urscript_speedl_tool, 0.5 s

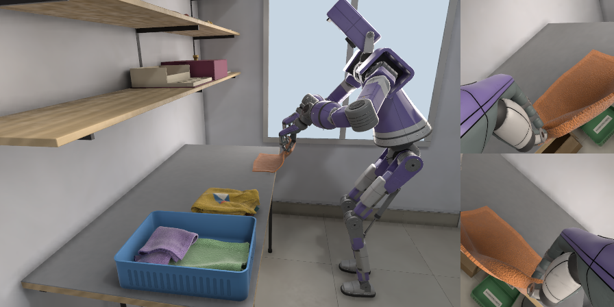R 313 449 1604, -5 100 0, -100 -5 -2, 0, tips 15 37 123, 16 56 124, 7 45 63, -10 43 55. L 260 449 1377, -4 100 2, 90 5 -42, 0, tips 16 -39 123, 16 -54 124, 7 -45 62, -10 -44 55. Base. Camera 569, -1 32 95, 100 3 0

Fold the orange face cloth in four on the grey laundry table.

speedl(in_tool([-0.014, 0.066, 0.016, 0.10, -0.01, 0.00]), a=5) # right
rq_move(255) # right
set_thumb([0.000, 0.000, 0.000]) # right
set_index([0.000, 0.000, 0.000]) # right
set_middle([0.000, 0.000, 0.000]) # right
set_ring([0.000, 0.000, 0.000]) # right
speedl(in_tool([-0.016, -0.066, 0.016, -0.11, 0.00, 0.00]), a=5) # left
rq_move(255) # left
set_thumb([0.000, 0.000, 0.000]) # left
set_index([0.000, 0.000, 0.000]) # left
set_middle([0.000, 0.000, 0.000]) # left
set_ring([0.000, 0.000, 0.000]) # left
set_base([0.000, 0.000, 0.000])
